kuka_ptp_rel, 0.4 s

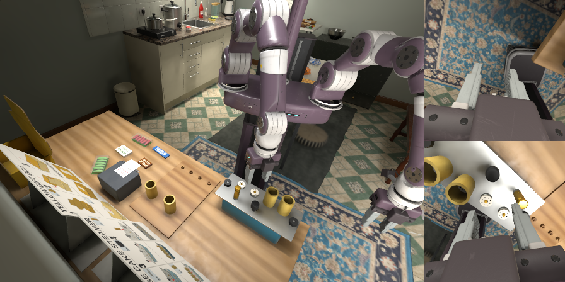R joints -24 28 31 90 1 30 -6, 423 -21 200, 1 1 -100, 49 -87 0, 51. L joints 21 37 32 78 0 33 -27, 468 343 172, 0 0 -100, -12 -99 0, 38. Torso joints 869. Base. Camera 928 -77 746, -75 -16 -64, -26 96 6

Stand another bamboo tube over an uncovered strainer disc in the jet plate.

R: PTP_REL {A1 16.90, A2 0.75, A3 3.11, A4 1.95, A5 0.09, A6 -5.87, A7 -16.98}
L: PTP_REL {A1 0.13, A2 -0.19, A3 0.10, A4 0.20, A5 0.08, A6 -0.15, A7 -0.19}
